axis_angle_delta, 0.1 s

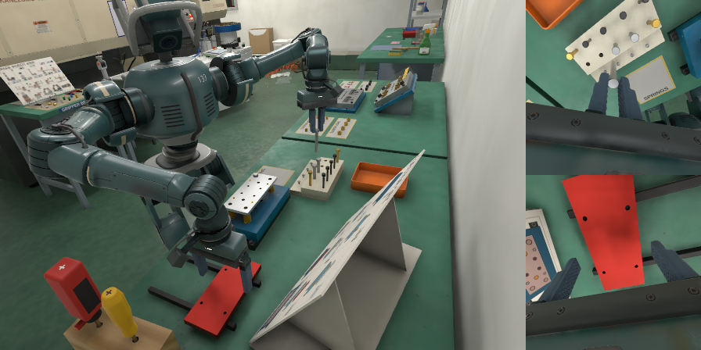R 564 -216 65, -1 0 -100, -92 -38 0, 100. L 391 281 189, 0 0 -100, -41 -91 0, 15. Base. Camera 963 -400 565, -67 53 -52, 65 75 -9

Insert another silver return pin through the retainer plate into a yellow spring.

right position: 0.0 0.0 0.0
left position: -0.2 -5.1 1.5; rotation: 0.00 0.00 1.00 4.1; gripper: 1.0
base: 0.0 0.0 0.0
